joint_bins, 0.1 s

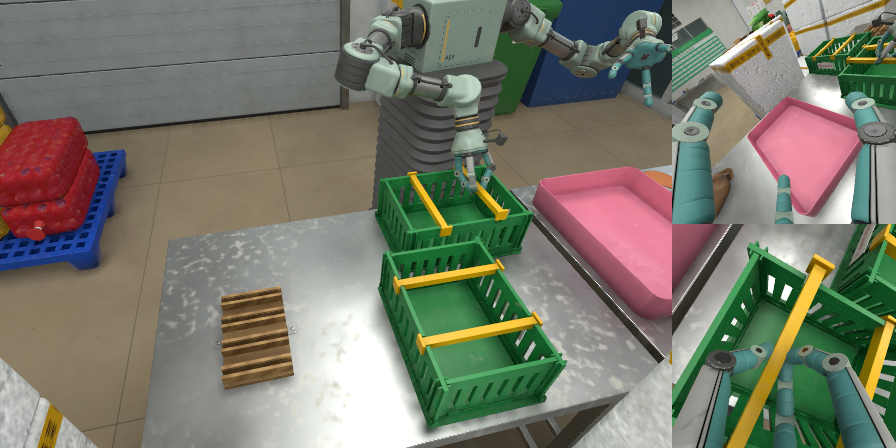R joints 95 47 -109 122 -152 84 -18, 533 -212 149, 52 -1 -85, -17 -98 -9, 10, tips 0 -21 146, 8 5 143, -7 6 144. L joints 26 58 3 122 -114 68 -113, 521 284 358, 73 -62 -29, -64 -77 2, 142, tips 0 82 147, 71 -41 147, -71 -41 147. Torso joints 384. Base. Camera 1189 -857 776, -70 27 -67, 37 93 -1

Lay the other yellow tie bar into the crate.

127 128 130 124 136 125 124 0 128 128 128 128 128 128 128 128 128 128 128 128 128 128 128 128 255 128 128 128 128 128 128 128 128 128 128 128 128 128
